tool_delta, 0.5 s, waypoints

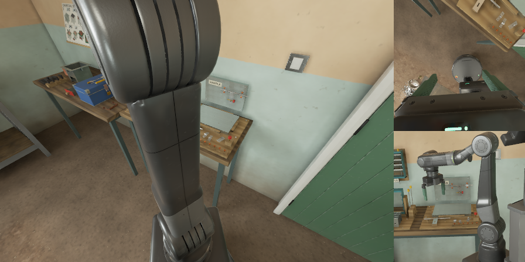R -179 358 495, 0 100 0, 99 0 13, 110. Base. Camera 697, 0 67 74, 100 0 0

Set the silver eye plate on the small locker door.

R505505502 B552460500
